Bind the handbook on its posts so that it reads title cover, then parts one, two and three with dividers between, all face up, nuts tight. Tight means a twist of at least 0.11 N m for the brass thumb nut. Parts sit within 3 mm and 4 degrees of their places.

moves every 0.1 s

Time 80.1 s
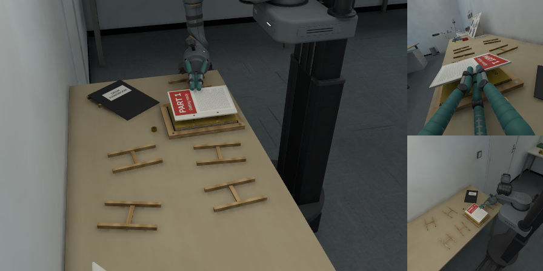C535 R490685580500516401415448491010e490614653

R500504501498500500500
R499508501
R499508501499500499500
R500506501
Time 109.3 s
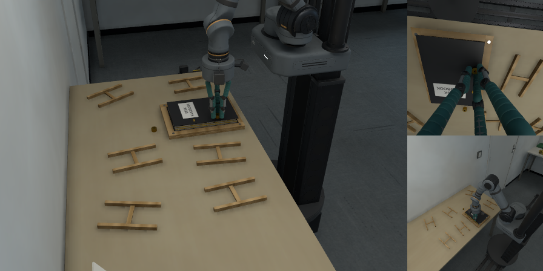C535 R508692551500600500583500444016e532566563

R500502500500559500500
R500502500501559500500
R500502500501559500500
R500501500500559500500
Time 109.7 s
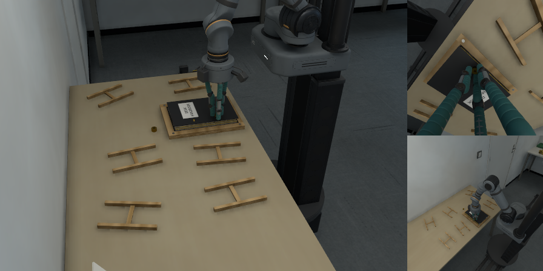C535 R508692551501600500508500400016e533566563

R500501500500559501500
R500501500500559501500
R500501500500559500500
R500501499500559500500
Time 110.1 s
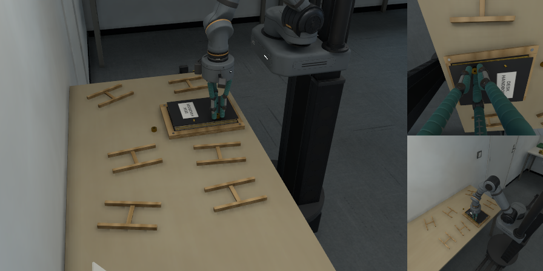C535 R508692551501600500427500432016e534567564

R500501499501559500500
R500501499501559500500e507505501
R500501499500558501500
R500501499500558501500
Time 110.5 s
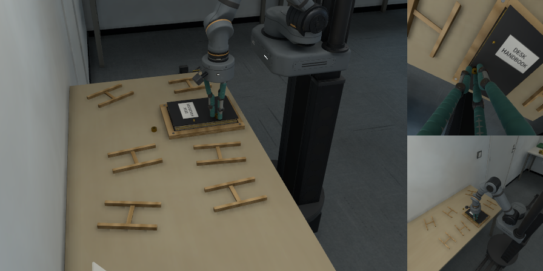C535 R508692551500600500401500514016e536568565

R500501499501559500500
R500501499501550500510
R500501499500509500508
R500501499499465500500
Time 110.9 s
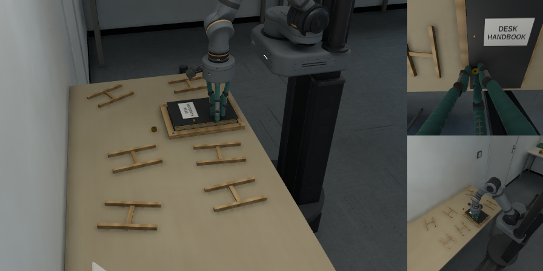C535 R508692551500600500413500550024e537569564

R499500500500445500500
R500499500500441500500
R500499500499441499500
R500500500499441499500
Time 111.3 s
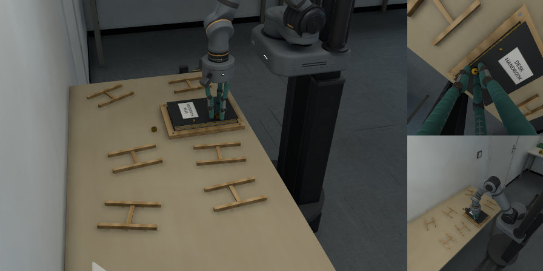C535 R508692551501600500407501464024e535567564

R500500500500442500500e499500499
R500499500500442500500
R501499500499442500500
R500500500499442499500
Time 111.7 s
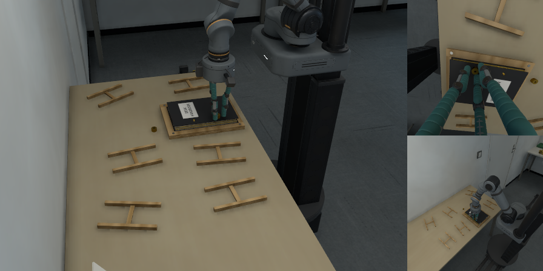C535 R508692551500600500470500405024e534566564

R499500501500441499500
R500500500500441500500
R500500500500442500500e499499499
R500499500500442499500
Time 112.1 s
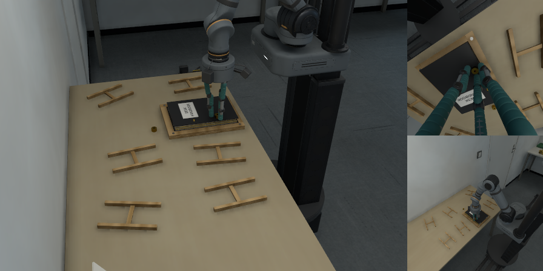C535 R508692551500600501556500417024e533566563

R500499500499441499500
R500500500499441500500
R500501500500442500500
R500500500500442500500
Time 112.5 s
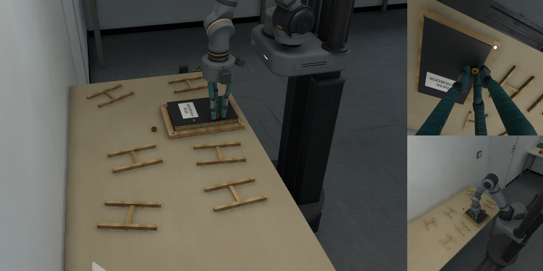C535 R508692551500600500600500491024e531564563

R500500500500441499500e498498500
R500500500500442499500
R500500500500442500500
R500500500500441500500
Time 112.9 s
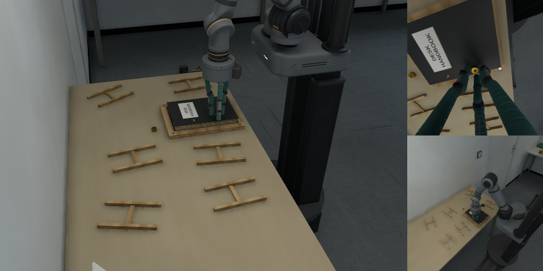C535 R508692551500600500569500572024e529564563

R500501500500441500500e498500499
R500500500499442499500
R501500500500442499500
R499500501500445500489
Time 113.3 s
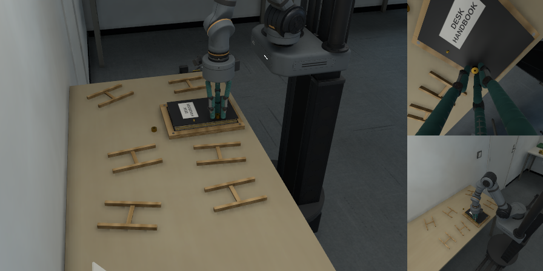C535 R508692551500600501487499599024e527563562

R499500500499466500500
R500500500500488500500
hold
hold
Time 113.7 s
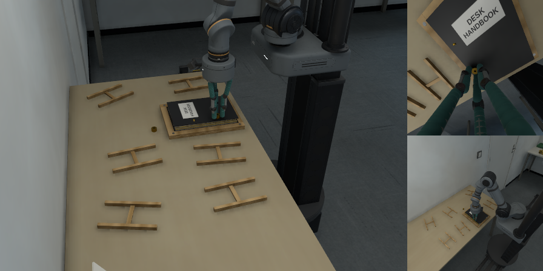C535 R508692551500600501467499594017e526563562

hold
R500500500499500500495
Re503500502
hold
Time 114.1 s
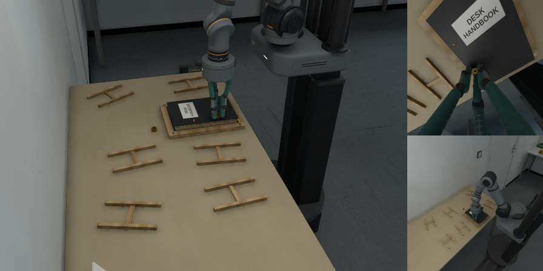C535 R508692551500600500467500594016e526563563

hold
hold
R500500500500525500500
R500500500501550500500
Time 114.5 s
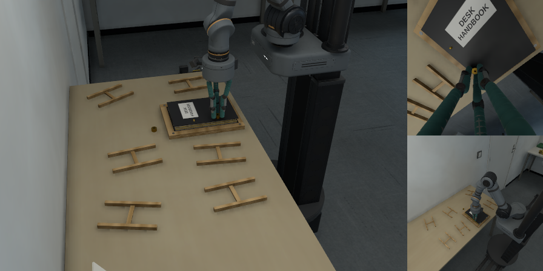C535 R508692551500600500493500600016e527563563

R500500500501558500500
R500500500500559500500
R500500499500560500500
R500500499500559500500
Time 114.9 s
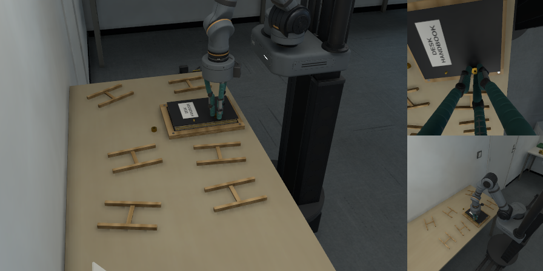C535 R508692551500600501573499568016e529564563

R500500499500558501500e508503501
R500500500500558501500
R500500500500559500500
R500500500500559500500
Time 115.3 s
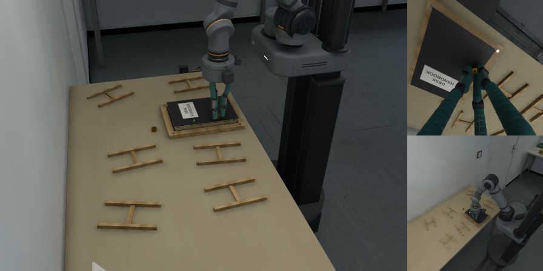C535 R508692551501600501599499485016e531565563

R500500500500558500500
R500500500500559500500
R500500500500559500500e506504502
R500500500500558501500
